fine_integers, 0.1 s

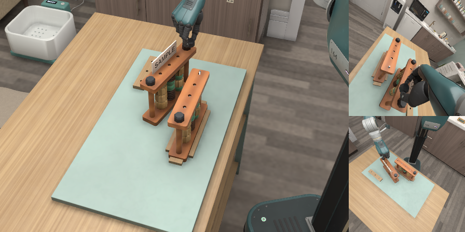R 405 -321 231, 0 -1 -100, 72 69 -1, 12, tips 15 28 124, 15 66 125, 6 45 63, -10 42 56, -22 41 51. Base. Camera 671 771 1064, -13 -68 -72, -98 20 0
40533,-32083,23115,12341,28866,-169,1199,1489,2836,12435,1520,6600,12526,647,4470,6279,-1036,4248,5593,-2172,4143,5070,0,0,0

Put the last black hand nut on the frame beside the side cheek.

40272,-29270,22997,14722,27778,-159,0,1532,3707,12233,1635,5726,12323,648,4473,6272,-1059,4271,5566,-2128,4143,5064,-3,3,0
